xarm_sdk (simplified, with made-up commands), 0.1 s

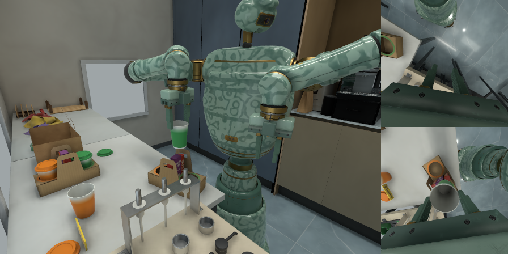R 399 -98 252, -2 -1 -100, -98 19 2, 63. L 357 199 197, 0 0 -100, -10 99 0, 35. Base. Camera 904 313 456, -77 -55 -32, -58 81 1
right.set_servo_cartesian([398.9, -98.1, 251.9, 179.1, -0.7, -101.1])
right.set_gripper_position(491)
left.set_servo_cartesian([356.9, 199.1, 197.1, 179.8, 0.3, -174.0])
left.set_gripper_position(274)
base.move(0.0, 0.0, 0.0)

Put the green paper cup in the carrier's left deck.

right.set_servo_cartesian([403.9, -52.1, 232.4, 179.4, -0.1, -85.1])
right.set_gripper_position(485)
left.set_servo_cartesian([356.6, 199.0, 196.7, 179.9, 0.3, -174.1])
